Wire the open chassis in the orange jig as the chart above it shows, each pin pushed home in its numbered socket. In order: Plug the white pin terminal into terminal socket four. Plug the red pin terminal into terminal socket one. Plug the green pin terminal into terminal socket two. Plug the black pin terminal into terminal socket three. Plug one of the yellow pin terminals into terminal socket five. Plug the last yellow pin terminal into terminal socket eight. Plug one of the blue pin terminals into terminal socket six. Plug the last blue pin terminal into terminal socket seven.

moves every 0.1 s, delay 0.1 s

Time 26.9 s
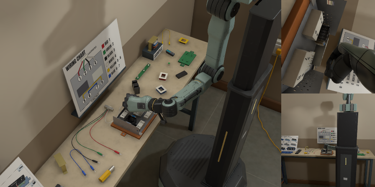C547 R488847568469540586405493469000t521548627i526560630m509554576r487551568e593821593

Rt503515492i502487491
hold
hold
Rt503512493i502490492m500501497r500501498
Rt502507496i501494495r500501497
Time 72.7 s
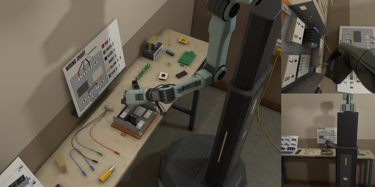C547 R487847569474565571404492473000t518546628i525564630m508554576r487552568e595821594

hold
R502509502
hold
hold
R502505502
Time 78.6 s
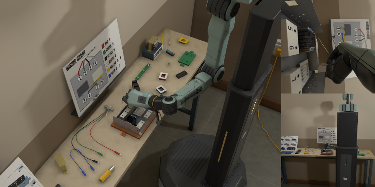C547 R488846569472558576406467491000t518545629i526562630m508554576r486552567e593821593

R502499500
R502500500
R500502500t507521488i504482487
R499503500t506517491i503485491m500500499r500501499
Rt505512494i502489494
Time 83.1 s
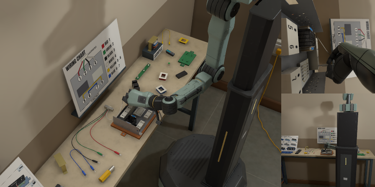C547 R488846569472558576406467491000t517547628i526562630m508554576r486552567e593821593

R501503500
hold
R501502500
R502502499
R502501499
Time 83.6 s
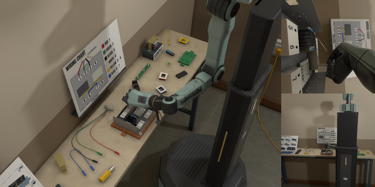C547 R489846569472558576406467491000t516547628i526562630m508554576r486552567e593821593

R501500498
R499501499
R499500500t509519489i504482487
R498499500t508516492i503485491
R498500500i503486491
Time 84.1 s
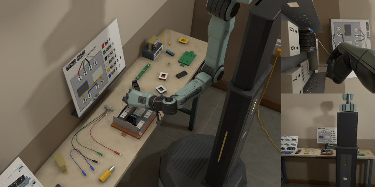C547 R488846569473558577406467491000t516546628i525561630m508554576r486552567e593821593

R499501500t507511495i502489494m500500499r500501499
R500502500t507510495i502490494
R500503500t507511495
Rt508513494i502487492m500500501
R501503500t508515492i502485490r500499501
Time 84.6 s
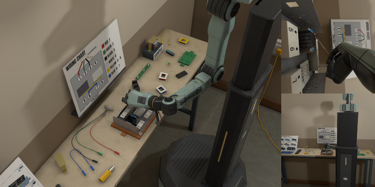C547 R488846569472558576406467491000t516546628i526562631m508554575r486552566e593821592

R501501500t508517491i502483489
R499501501t509519489i504482487
R499501502t509521488i504480486
R499500502
hold
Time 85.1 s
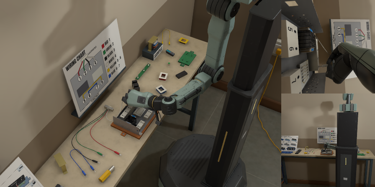C547 R488846569473558576406467491000t516546628i526561630m508554576r486551567e593821593

R500501501t509522488
R501502500t508518490i503484489m500500499r500501499
Rt508517491i503485489
R499501501t508514494i502488492
R499502501t508510496i502491494
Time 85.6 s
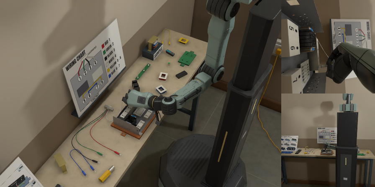C547 R488847569472558577406467491000t516548628i526560630m508554575r486552566e593821593

R500503500t507510496
R500503500t507509496i501492495m500500501r500499501
R500503500t508510495i502491494
R500503500501500500500
R500503500
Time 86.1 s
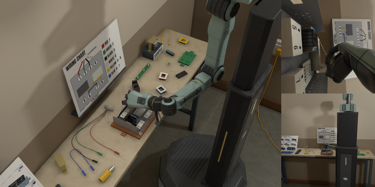C547 R488848569473558577406467491000t516548628i527560631m508554576r486552567e593821593

R500504500
R500504500
R500503500501500500500
R500504500t508511495i502490493m500499501r500500501
R500504500
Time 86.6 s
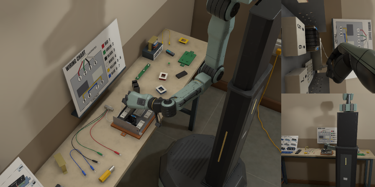C547 R488850569473557578406467491000t516548628i526560630m508554576r486551568e593821592

R500503500t508512495m500499502r500499502
R500502500t508512494i502489492m500500502
R500503500500500499500t508513494m500500502r501499502
Rt508513493i502488491m500500502
R500502500500500499500t508514493i502487491
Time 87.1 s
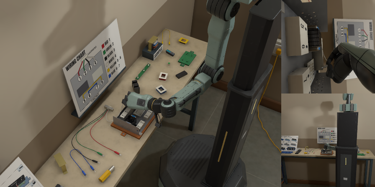C547 R488851569473557577406468491000t516549628i526560630m508553579r487550570e592821592

R500502500
hold
R500502501t508515492i502486490
R499502501500500499500i503486490
R499503500t509516491i503485489m500500499
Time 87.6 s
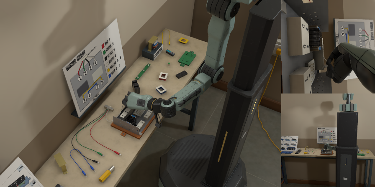C547 R488851569474558577405470491000t516549628i526560630m508553580r487550570e592821592

R500502500500499499500
R500502500t508514493i503488491
R500503501500500499500t508511495i502490493m500500501
Rt508510495r500500501
R500503501499500499500t507507497i501493496m500500502
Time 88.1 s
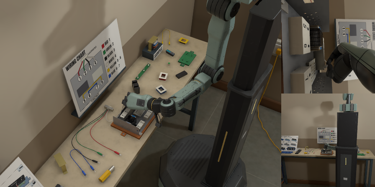C547 R488852569475559577405472490000t516548628i526560630m508553580r487550571e592821592

R500503500499500498500t507504498i501496497m500499503r500499502
R500503500i501496497m500499504r500499503
R500503501499500499500
R500503501499500498500
R500503500499499498500t507505499m500500502r500500502
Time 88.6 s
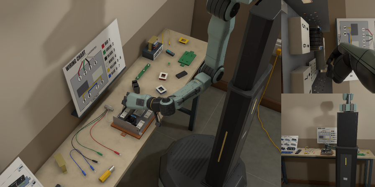C547 R488853570476561575404474491000t515548628i526560630m508552584r487549574e593821592

R500503500499499498500
R500503501499500498500
R500503501499500498500
R500503500500500498500
R500500500500500500500
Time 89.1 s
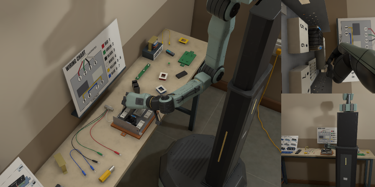C547 R488853569478564574403478490000t515548628i526560630m508552585r487549575e593821592

hold
hold
hold
hold
hold
R499500500
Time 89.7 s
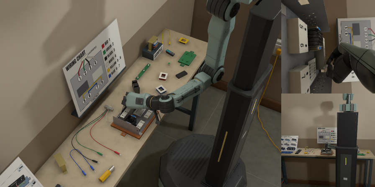C547 R488853569478564574403477490000t515548628i526560630m508552585r487549575e593821592

R497500497500503500500
R495501495500505500500
R494501493501506500500
R494501493501507500500
R495502494500507500500
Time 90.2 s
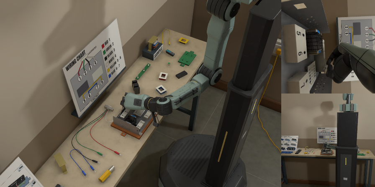C547 R486852567484564575403477499000t515548629i526560630m508552585r487549575e587822587

R495501494500506501500
hold
hold
hold
Rt508507497i501495497m500500499
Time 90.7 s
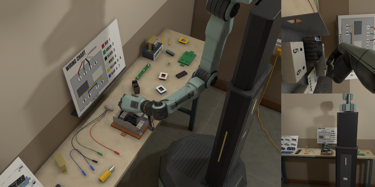C547 R485852565488564576403477504000t515548629i526559630m508552585r487549575e584821583

R499501499
hold
Rt508508496i501494496m500500499r500500499
R500501500
Rt508509495i501492495m500500499r500500498
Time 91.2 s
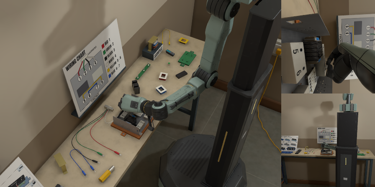C547 R485853565488564576403477504000t515548629i527559630m508552584r487549575e584821583

hold
R500500500t508510495m500500499
R500495500
R500488500t509511495i502491494m500501499r500500499
R498481498t508512494i502490493m500501498r500501498
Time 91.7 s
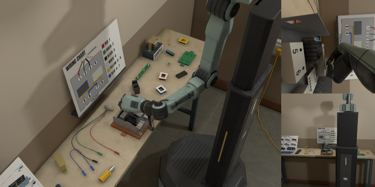C547 R485851565488564576403477504000t515548628i526559630m508552583r487549573e584821583

R496476496500500499500t508511495i502491494m500500497r500501497
R489476489m500500496r500501497
R481479481499500499500t509512494i502490493r500501497
R474480474499500498500t508512494m500501497
R470480470499500498500t508511495i502491494m500501497r499501498
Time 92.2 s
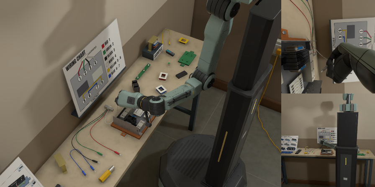C547 R477838557489565575402479504000t515548628i526559630m508553578r487551569e574819574

R470480469498500498500
R472483472498500498500
R474492477499500498500t509513493i503489492
R476502480499499498500t509515492i503487491
R483511479499498499500t509517490i503486489
